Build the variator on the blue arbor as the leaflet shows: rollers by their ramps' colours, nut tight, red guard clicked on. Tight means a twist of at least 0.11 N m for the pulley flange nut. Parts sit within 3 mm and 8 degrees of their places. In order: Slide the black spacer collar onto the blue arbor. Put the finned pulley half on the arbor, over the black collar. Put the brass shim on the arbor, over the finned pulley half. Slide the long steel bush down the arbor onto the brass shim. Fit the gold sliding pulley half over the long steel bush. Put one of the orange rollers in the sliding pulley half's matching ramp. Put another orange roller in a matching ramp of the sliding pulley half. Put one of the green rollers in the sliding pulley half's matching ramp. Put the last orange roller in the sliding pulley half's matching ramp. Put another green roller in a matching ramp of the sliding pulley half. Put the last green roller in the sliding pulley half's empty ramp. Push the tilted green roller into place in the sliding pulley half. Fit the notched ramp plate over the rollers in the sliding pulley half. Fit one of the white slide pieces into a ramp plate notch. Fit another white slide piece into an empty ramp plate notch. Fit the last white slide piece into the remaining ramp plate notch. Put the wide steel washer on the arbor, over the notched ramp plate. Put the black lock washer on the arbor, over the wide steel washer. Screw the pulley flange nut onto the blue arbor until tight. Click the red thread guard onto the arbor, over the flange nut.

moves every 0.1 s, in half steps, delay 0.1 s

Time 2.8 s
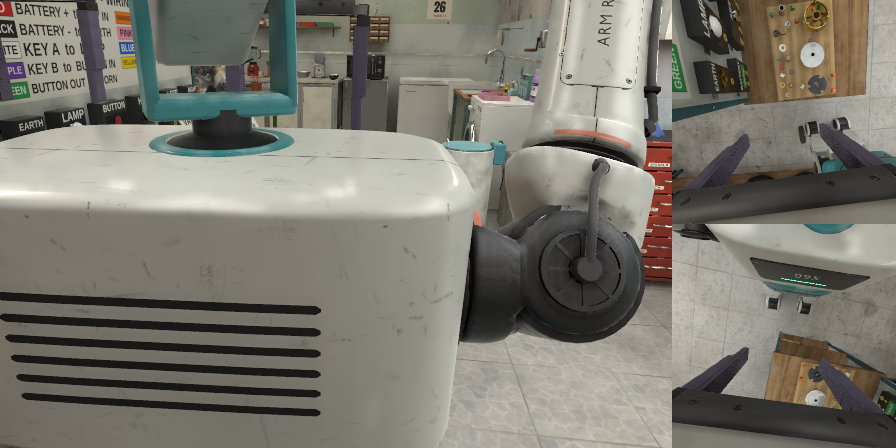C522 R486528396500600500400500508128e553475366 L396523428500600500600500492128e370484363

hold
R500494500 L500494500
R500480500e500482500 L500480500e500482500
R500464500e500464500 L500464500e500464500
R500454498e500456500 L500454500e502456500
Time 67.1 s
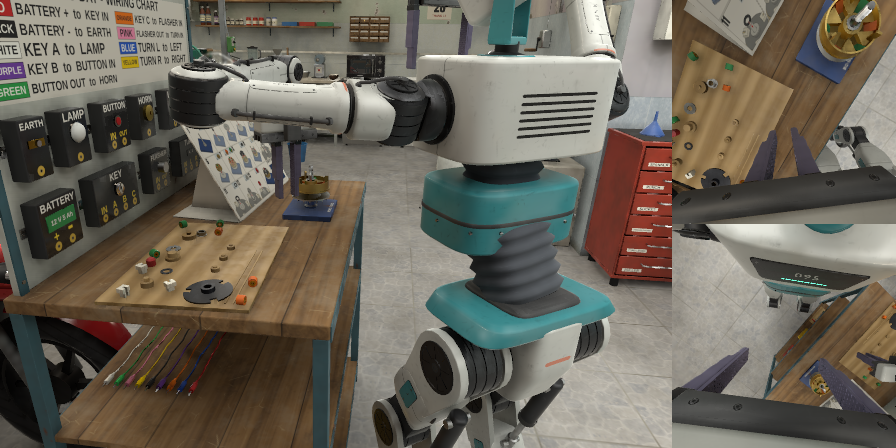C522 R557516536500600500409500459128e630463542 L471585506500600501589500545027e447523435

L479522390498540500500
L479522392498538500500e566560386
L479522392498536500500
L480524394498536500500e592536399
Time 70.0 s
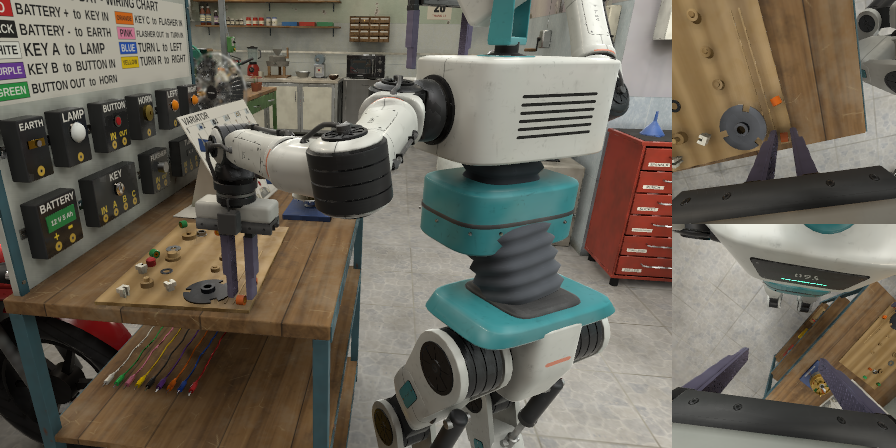C522 R557515536500600500409500459128e630463542 L458608438500600500598500479014e501535376

hold
L500498500
L500488500
L501474504
L506464527
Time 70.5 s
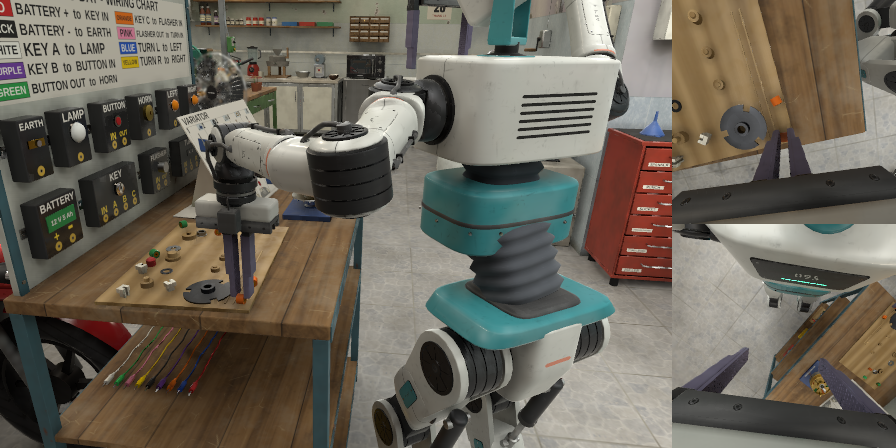C522 R557515536500600500409500459128e630463542 L458606438500600500598500479013e501535376

L511460557e448504516
L516466580500498500500
L520472596502498500500
L521478602504500501500
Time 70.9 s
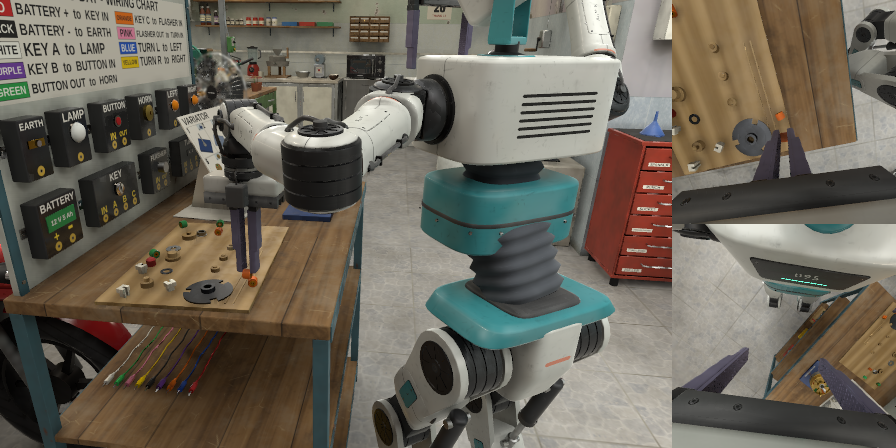C522 R557515536500600500409500459128e630463542 L460598449499600500598501480013e491534380

L521482602504500501500e402498565
L522482604506498501500e405498577
L520482604507498503500e410490584
L520482604507498503500e418486597
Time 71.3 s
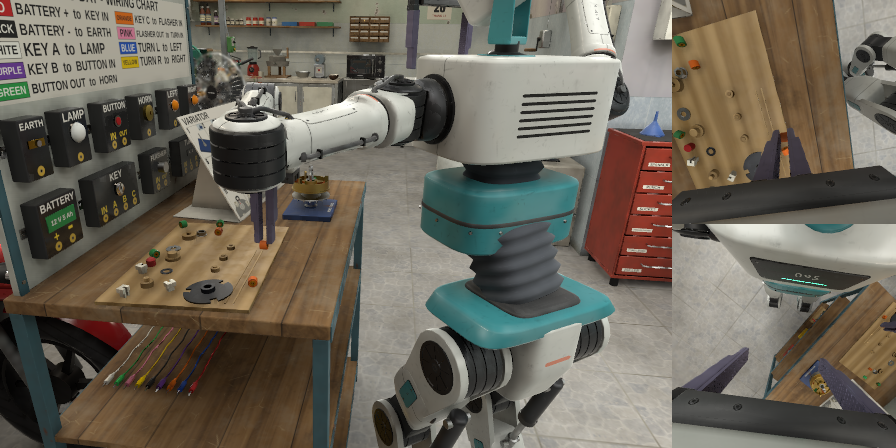C522 R557515536500600500409500459128e630463542 L465594471498600502598502481013e469533395

L522482604506496501500
L521482602506498501500
L519482602505498503500
L520480604505498503500
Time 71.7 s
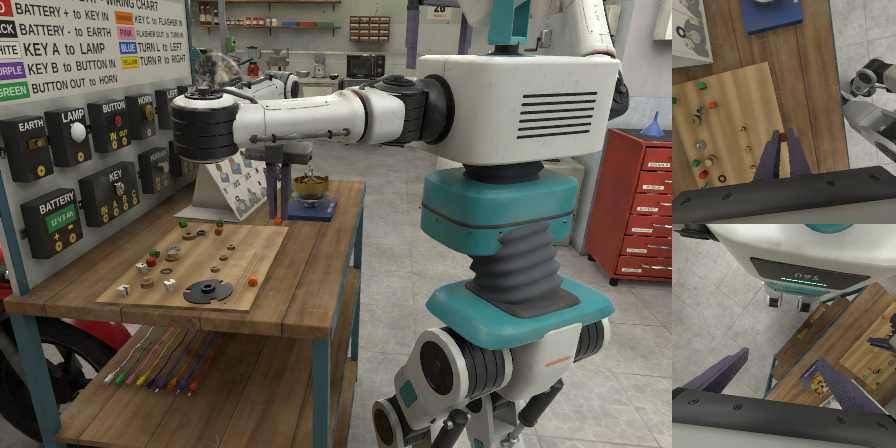C522 R557515536500600500409500459128e630463542 L470590494496600506598505482013e452529418

L520480604507498503500
L522482604507498503500
L521482602507498503500e491478605
L519480602507498503500e501476604
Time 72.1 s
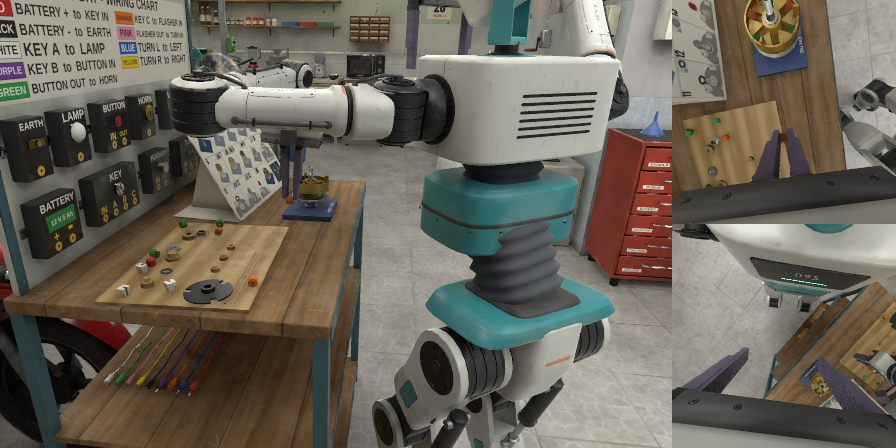C522 R557515536500600500409500459128e630463542 L474586517494599509599507485013e445525444

L519480602505498503500e506480599
L520482598505498503500e514484595
L519484592e517488582
L513490577504500501500e520488569
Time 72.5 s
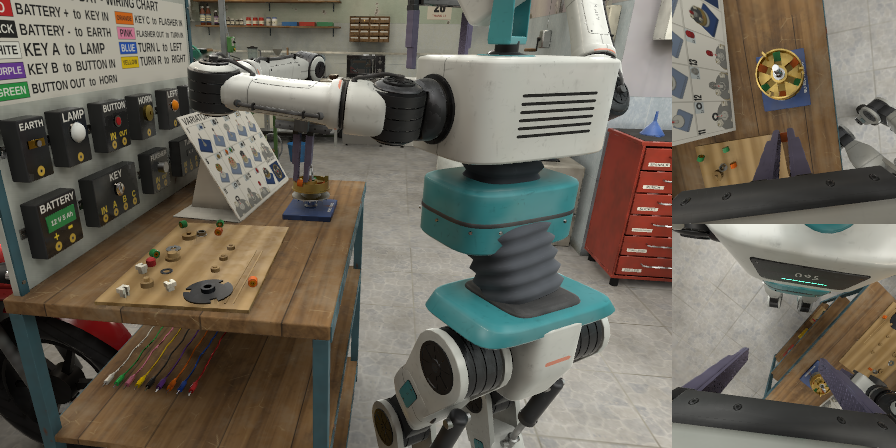C522 R557515536500600500409500459128e630463542 L479582539492599511599509486013e447521466

L511496565e519492555
L511504557
L510514551502500502500
L505522532
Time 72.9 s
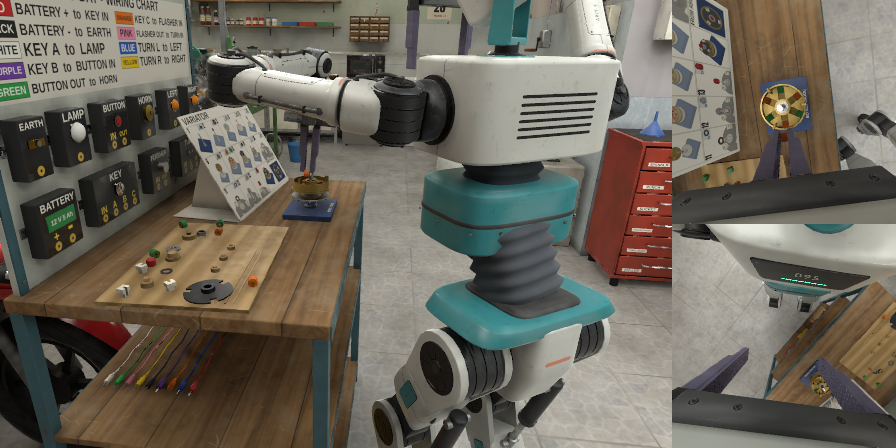C522 R557516536500600500409500459128e630463542 L482581554492599513599510487013e451519480

L502524510
L500516500
hold
hold
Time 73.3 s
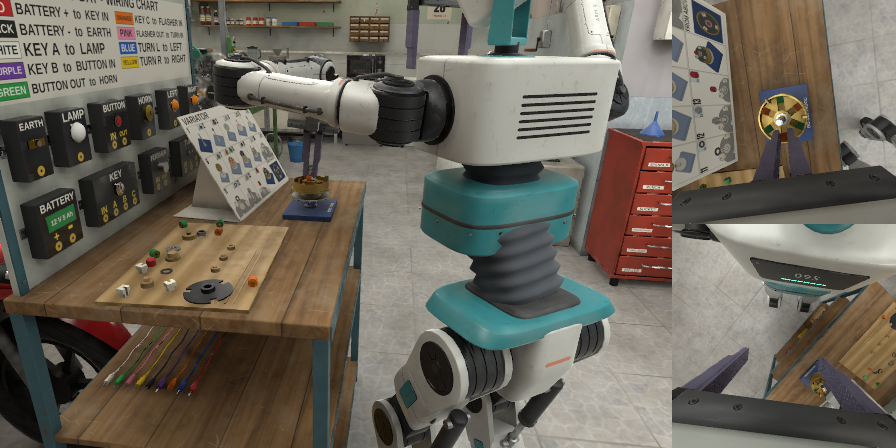C522 R557515536500600500409500459128e630463542 L483585558491599514599511487013e452521484

hold
L500500500
L500504500
L500508500
L500508500
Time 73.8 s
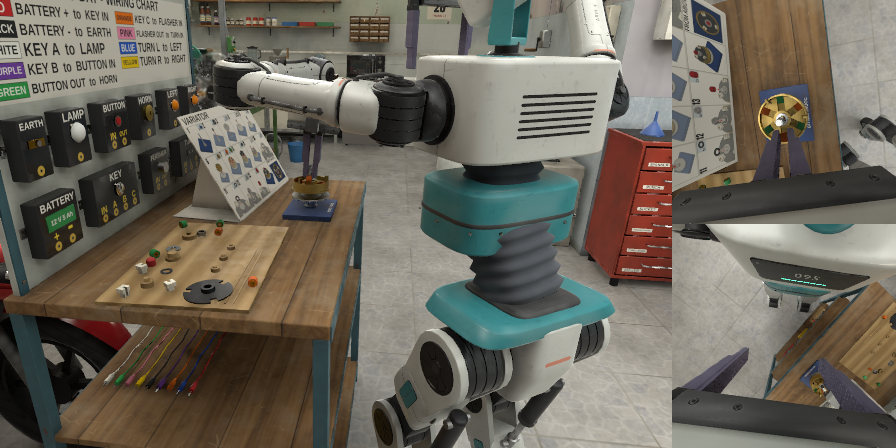C522 R557515536500600500409500459128e630463542 L483586558491599513599511487013e452521484

L500508500
L500510500
L500510500
L498510500
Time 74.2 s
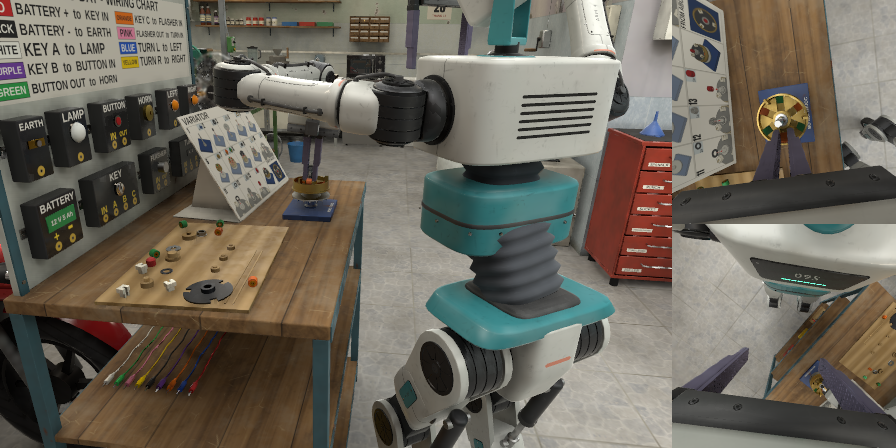C522 R557515536500600500409500459128e630463542 L483588558491599513599511487013e452522484

L500508500
L502508500
L502506500
hold
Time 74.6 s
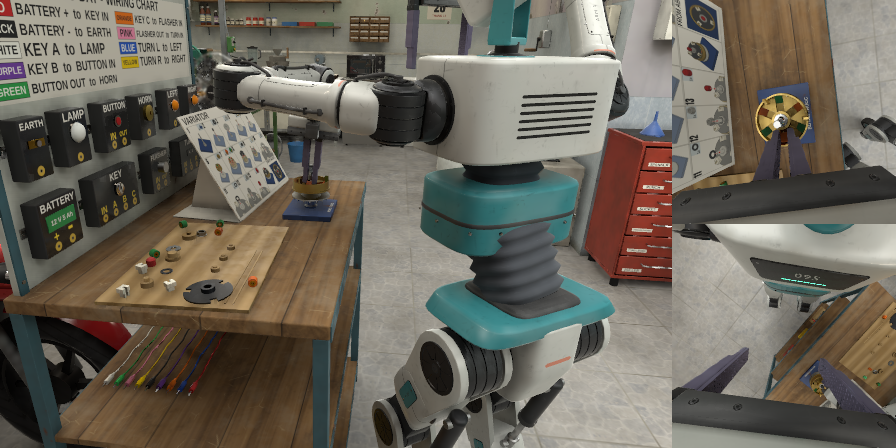C522 R557515536500600500409500459128e630463542 L483590558491599513599511487013e452523484

hold
L500500500500500500510
L500500500500500500503
L500498500
L500488498
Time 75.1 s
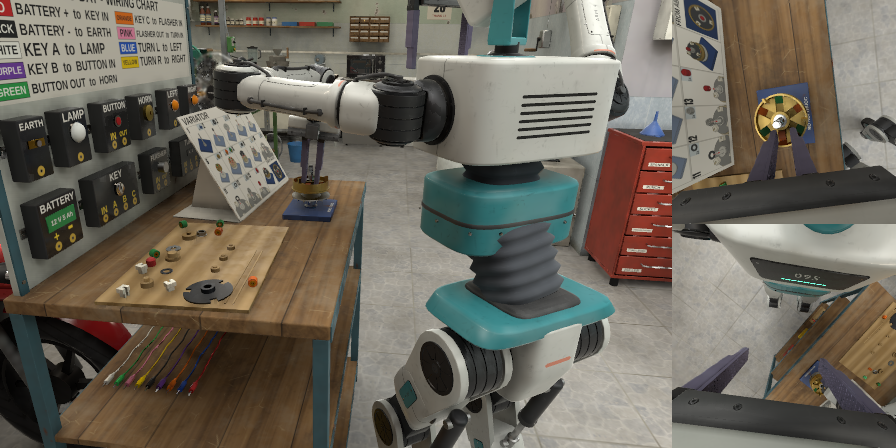C522 R557515536500600500409500459128e630463542 L483590558491599514599511487023e452523484

L501474496
L502456491
L500446482500500500510
L490462449500506498500
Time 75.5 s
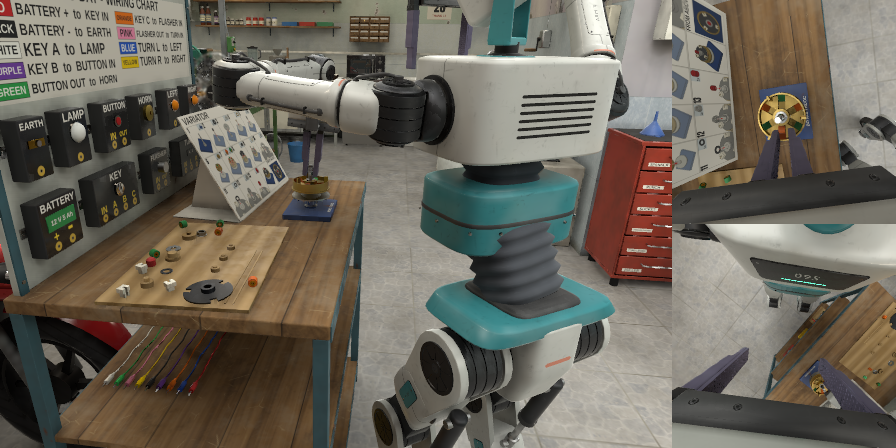C522 R557515536500600500409500459128e630463542 L483583557491599514599511487016e452521483

L483488416498514498500
L477508401498522498500e471506402
L477518399496530499500
L477522399493536497500
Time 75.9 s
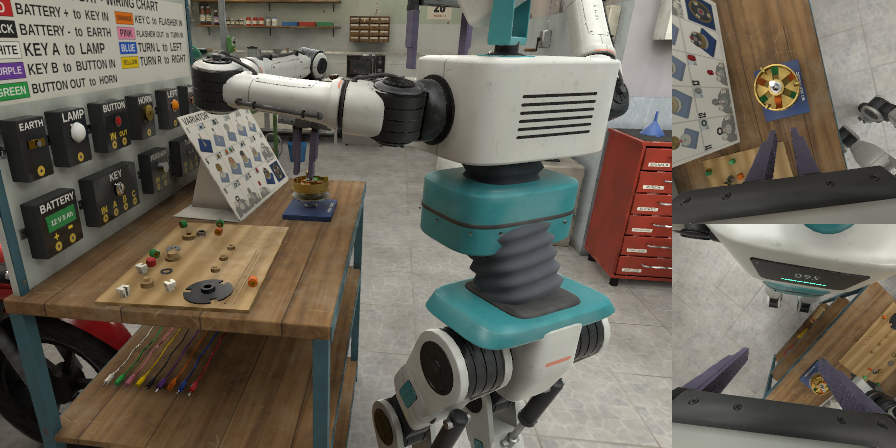C522 R557515536500600500409500459128e630463542 L479581539494599514596510474026e447521467

L477522401493540497500
L477522401494542499500
L477522399492544500500
L477520399492546500500
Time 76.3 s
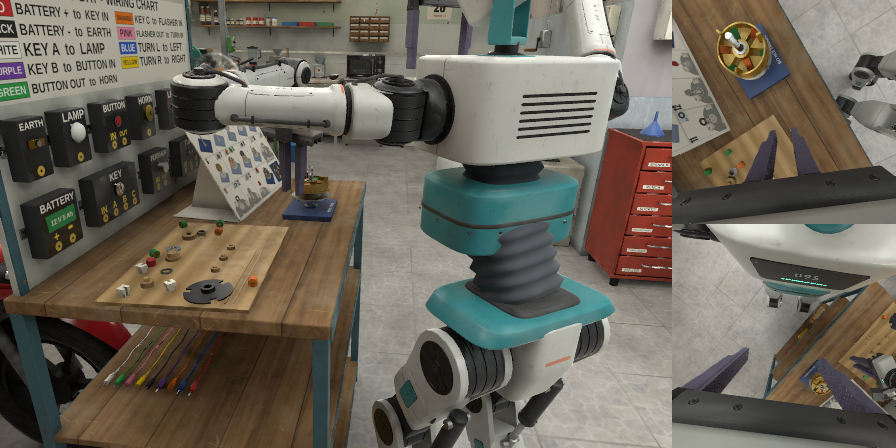C522 R557516536500600500409500459128e630463542 L474585517498599512584508446026e445525443

L477520399492548500500
L477520399492548500500
L477520399492548502500
L477522399494546501500e558516403
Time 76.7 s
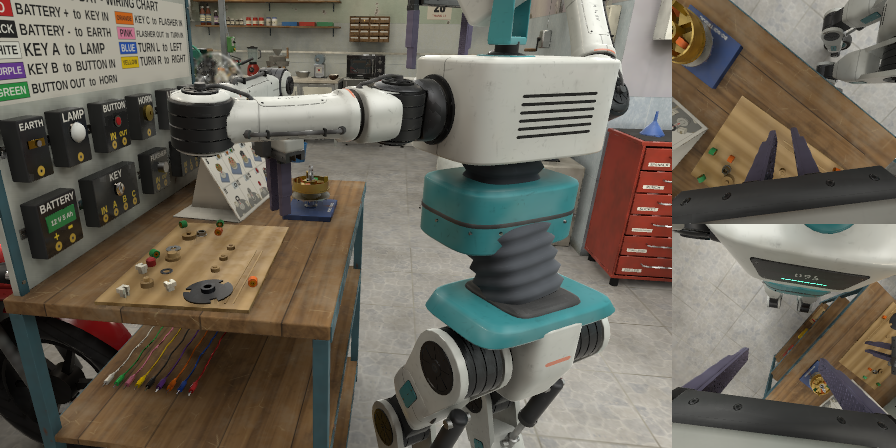C522 R557515536500600500409500459128e630463542 L469590494501600506559504420026e451529420

L475522399494544501500e564520405
L475520399495542503500
L475520401495538503500
L478520411495530503500
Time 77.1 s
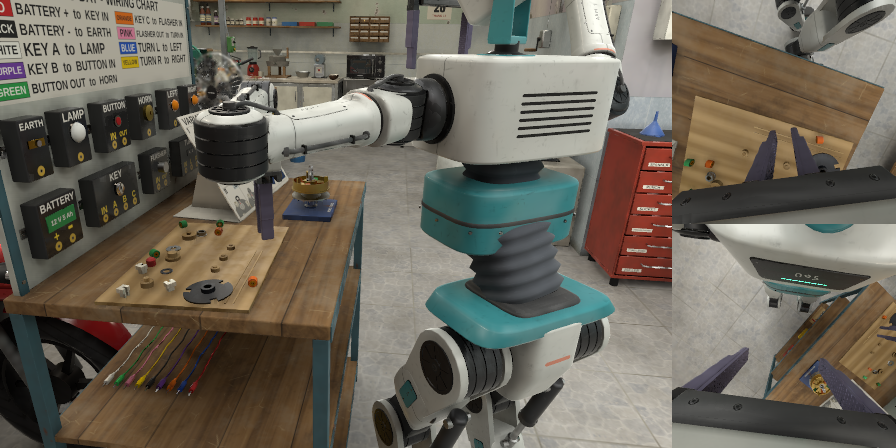C522 R557516536500600500409500459128e630463542 L463595470501600502527502404026e470532393

L481518424497522503500
L483522434497516503500e559502460
L485526444496512501500e548504468
L490526465498506500500e531506483
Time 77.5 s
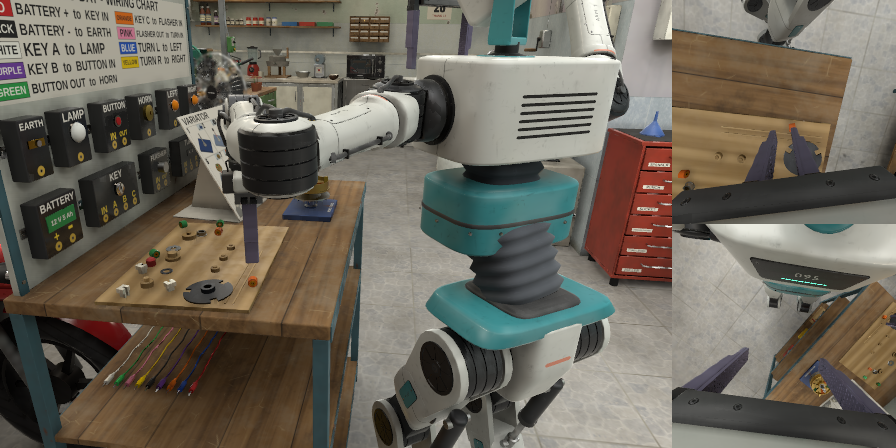C522 R557516536500600500409500459128e630464542 L459599456500600500515500401026e481533385

L497524486e513500493
L499516496
hold
hold
